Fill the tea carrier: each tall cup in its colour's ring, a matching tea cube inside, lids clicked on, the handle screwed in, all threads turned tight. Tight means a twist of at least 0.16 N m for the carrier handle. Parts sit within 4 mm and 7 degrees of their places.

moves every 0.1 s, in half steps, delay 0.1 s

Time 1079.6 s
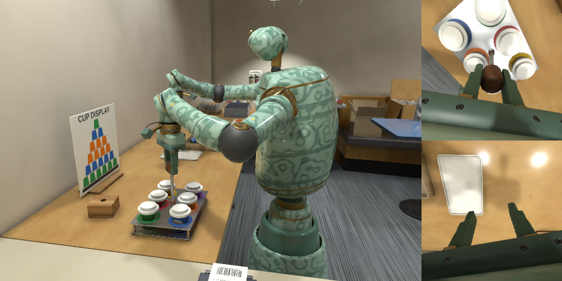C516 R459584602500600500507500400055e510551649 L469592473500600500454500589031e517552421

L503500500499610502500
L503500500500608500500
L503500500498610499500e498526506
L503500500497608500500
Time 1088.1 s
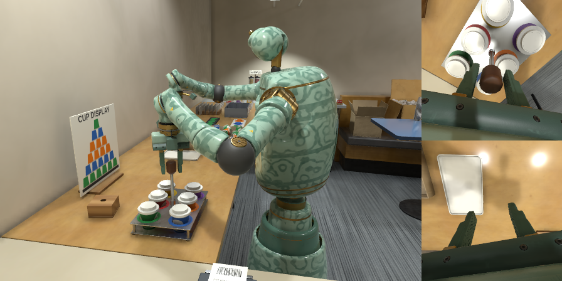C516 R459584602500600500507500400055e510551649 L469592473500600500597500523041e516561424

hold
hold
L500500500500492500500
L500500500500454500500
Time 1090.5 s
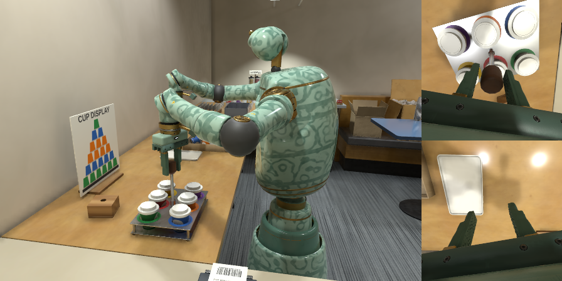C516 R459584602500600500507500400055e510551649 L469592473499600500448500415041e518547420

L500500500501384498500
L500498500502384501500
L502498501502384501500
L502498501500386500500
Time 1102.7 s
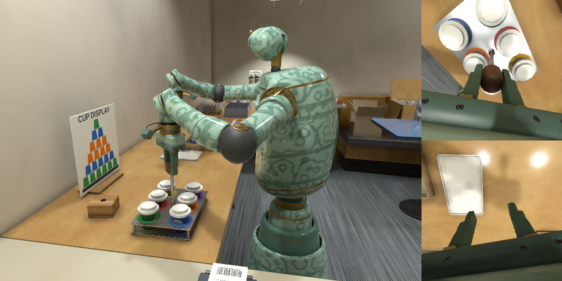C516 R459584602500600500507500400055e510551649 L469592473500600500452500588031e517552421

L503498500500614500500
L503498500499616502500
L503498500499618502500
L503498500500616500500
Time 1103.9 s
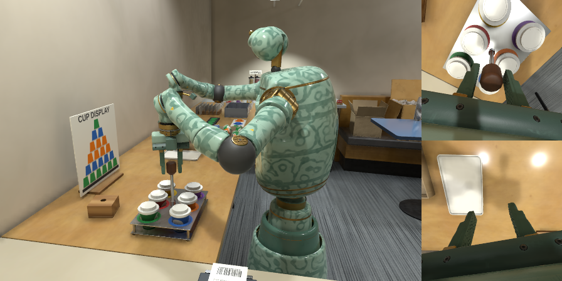C516 R459584602500600500507500400055e510551649 L469592473500600500598500521041e517560423

L502498501500412500500
L501500498500390500500
L501500498500384500500
L500498500500384500500
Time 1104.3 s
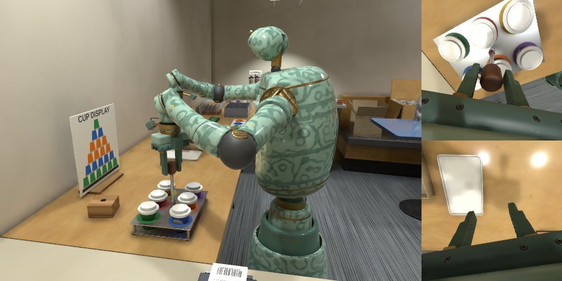C516 R459584602500600500507500400055e510551649 L469592473500600500567500574041e517556422

L502498501502384501500
L502498501502386501500
L500498500502384501500
L500498500501386498500
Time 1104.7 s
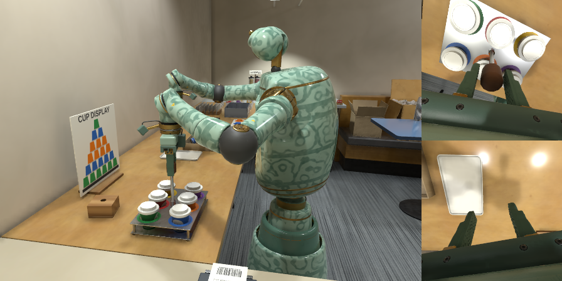C516 R459584602500600500507500400055e510551649 L469592473500600500490500599041e517552421

L502500501501386498500
L503500500500386500500
L503500500500386500500
L500498500500384500500
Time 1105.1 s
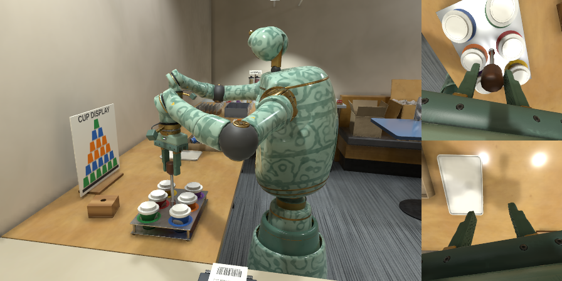C516 R459584602500600500507500400055e510551649 L469592473500600500420500560041e518550421

L500498500500384500500
L500498500502386501500
L501500498502386501500
L501500498500386500500
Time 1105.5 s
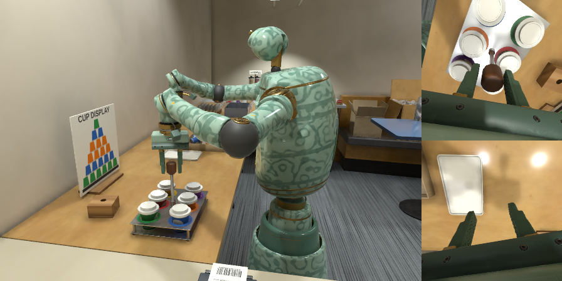C516 R459584602500600500507500400055e510551649 L469592473500600500402499481041e518548421

L502498501501384498500
L500498503503384500500
L502498501502386501500
L503500500500384500500
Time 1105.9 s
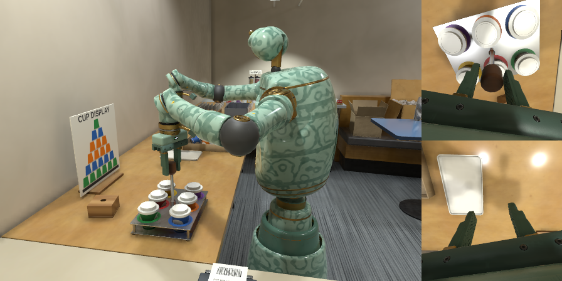C516 R459584602500600500507500400055e510551649 L469592473500600500449500414041e518547420

L500498500501386498500
L500500500501384498500
L502498501500386500500
L503498500500386500500
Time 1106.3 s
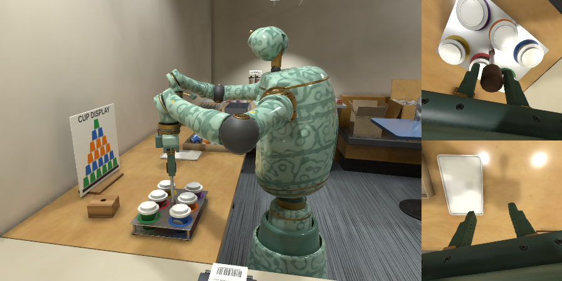C516 R459584602500600500507500400055e510551649 L469592473500600500529500404041e518546420

L501498498502392501500
L500500500502430501500
L502500501500474500500
hold
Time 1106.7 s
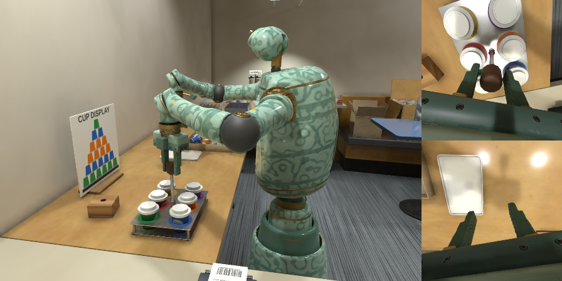C516 R459584602500600500507500400055e510551649 L469592473500600500579500438041e518545420

hold
L500498500500500500484
hold
hold
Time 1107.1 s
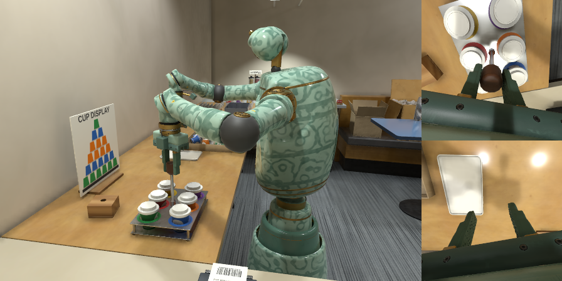C516 R459584602500600500507500400055e510551649 L469592473500600500579500439031e518545420

hold
L503500500500508500500
L503500500500544500492
L503500500500584500500
L503500500500604500500
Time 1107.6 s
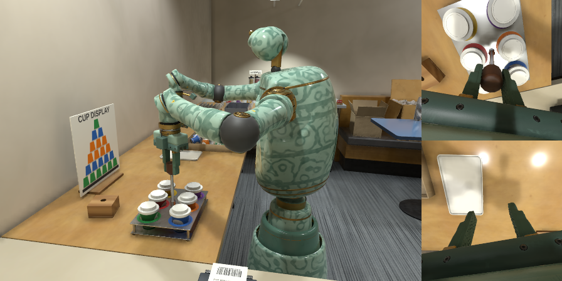C516 R459584602500600500507500400055e510551649 L469592473500600500571500430030e518545420

L500500500500606500500
L500500500500608500500
L502498501500608500500
L502498501499610502500
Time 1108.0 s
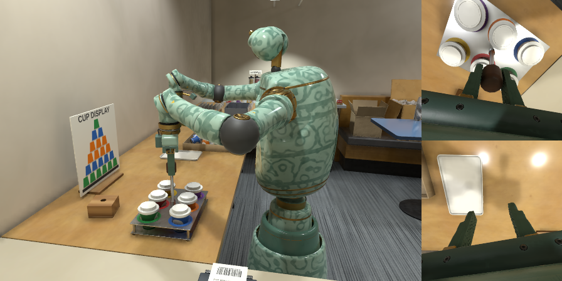C516 R459584602500600500507500400055e510551649 L469592473500600500504500400030e518546420

L502498501499610502500
L502498501499608502500
L502498501499606502500
L502498501499608502500
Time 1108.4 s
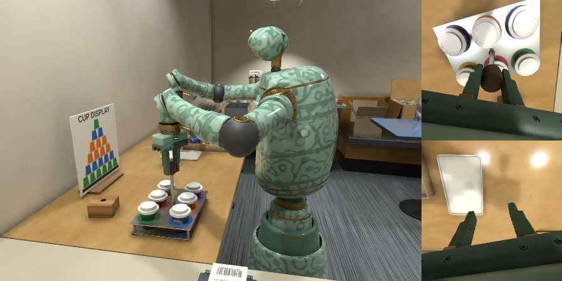C516 R459584602500600500507500400055e510551649 L469592473500600500432500427030e518548420

L502498501499608502500
L502498501499608502500
L502498501499608502500
L502498501499608502500
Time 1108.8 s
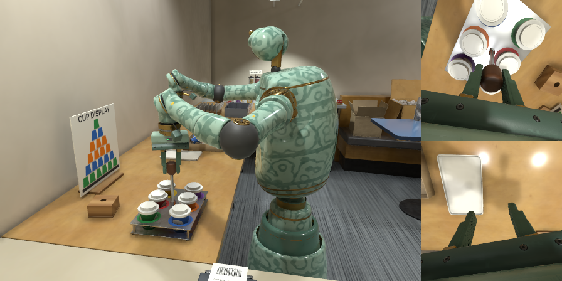C516 R459584602500600500507500400055e510551649 L469592473500600500400500496030e518549421

L502498501499608502500
L502498501499610502500
L502498501500608500500
L503498500500608500500
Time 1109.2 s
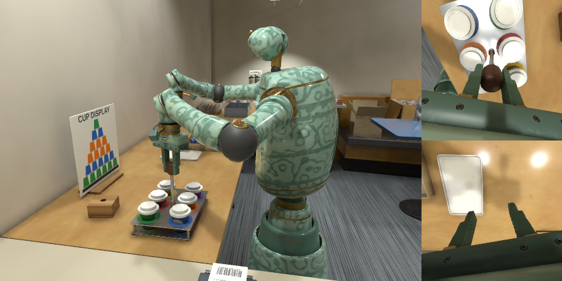C516 R459584602500600500507500400055e510551649 L469592473500600500426500567030e517551421

L503498500500608500500
L503498500500608500500
L503498500500608500500
L503498500499608502500
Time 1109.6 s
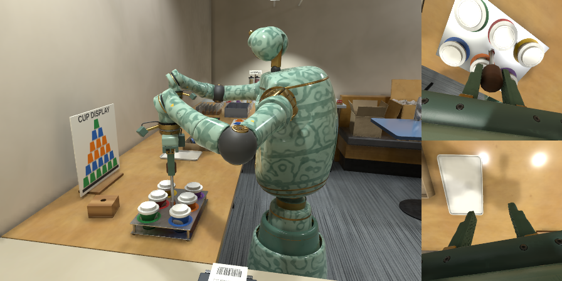C516 R459584602500600500507500400055e510551649 L469592473500600500495500600030e517553422

L503498500499606502500
L503498500500594500500
L503498500498582499500
L503498500500566500500
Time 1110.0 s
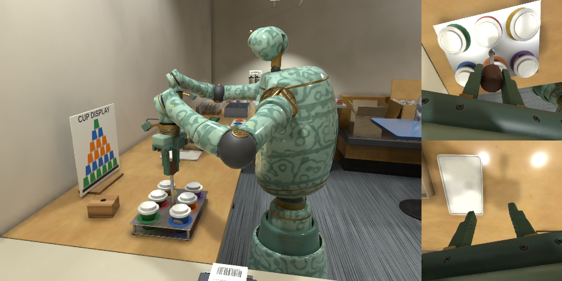C516 R459584602500600500507500400055e510551649 L469592473500600500563500577030e517556422

L503498500500550500500
L503498500500530500500
hold
hold
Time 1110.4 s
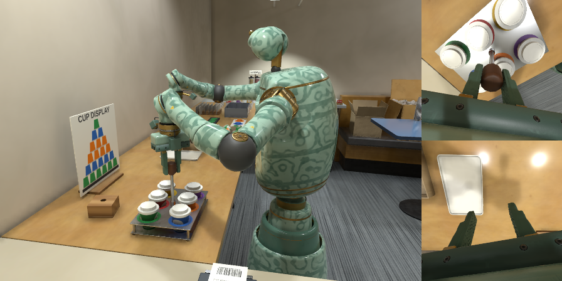C516 R459584602500600500507500400055e510551649 L469592473500600500587500550031e517557423

hold
L502498501500502500517
hold
hold
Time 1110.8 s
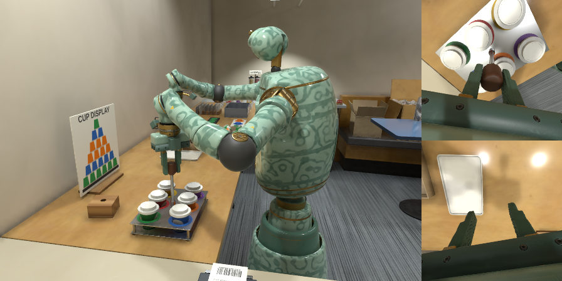C516 R459584602500600500507500400055e510551649 L469592473500600500587500549044e517557423

hold
L501488498
L501470498
L501446498
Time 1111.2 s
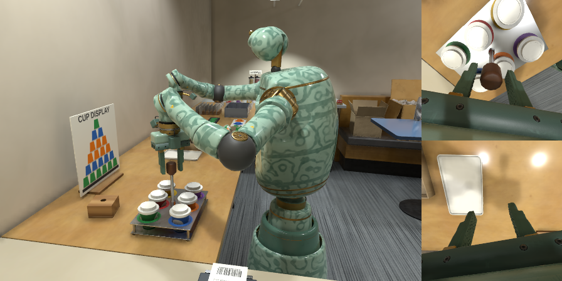C516 R459584602500600500507500400055e510551649 L469590473500600500588500548047e517557423

L501420496e487448500
L497414480500504500500e496438495
L492426457500512500500e515444486
L487452430500520500500e528464483
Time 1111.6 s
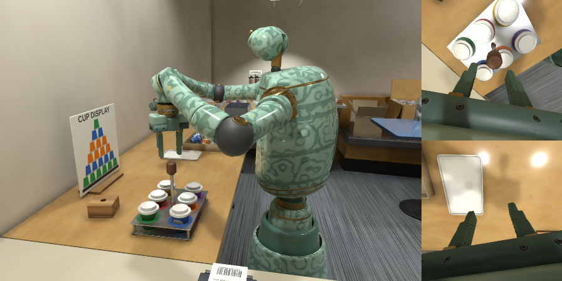C516 R459584602500600500507500400055e510551649 L469575471500600500589500546047e515548422

L484472408500526500500e537480480
L483488397500530500500
L481492396499532502500
L484492408497528500500
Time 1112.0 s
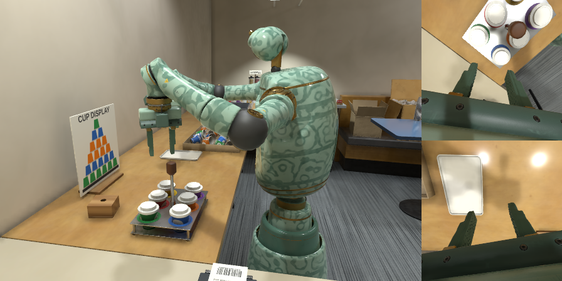C516 R459584602500600500507500400055e510551649 L465570452500600501596499528047e522543418

L489494432497520500500
L493498460499512502500
hold
L501498496
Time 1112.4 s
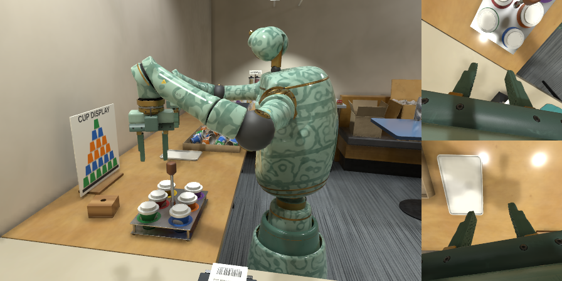C516 R459584602500600500507500400055e510551649 L463569439500600501599500515047e526543417

hold
hold
hold
hold
